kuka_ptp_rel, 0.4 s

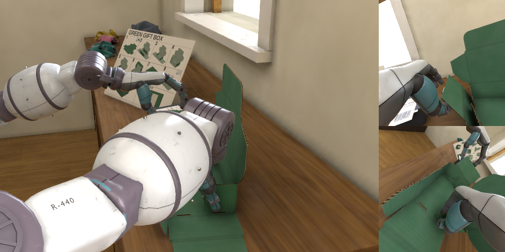R joints 56 40 -54 96 65 -58 -51, 689 -119 32, 27 -11 -96, 8 99 -9, 0, tips 21 46 153, 26 65 155, 7 61 151. L joints 18 23 -11 119 4 -49 41, 686 200 136, 49 -26 -83, -87 -20 -45, 60, tips 21 -18 153, 29 -98 154, 6 -98 155. Torso joints 514. Base. Camera 407 -845 535, 28 88 -38, 95 -30 -1

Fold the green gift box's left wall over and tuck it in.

R: GRIP(0.2)
L: PTP_REL {A1 5.26, A2 0.71, A3 -1.37, A4 -0.77, A5 5.58, A6 -13.05, A7 -0.17}
L: SET_thumb({thumb_x 0.8, thumb_y -0.1, thumb_z -1.0})
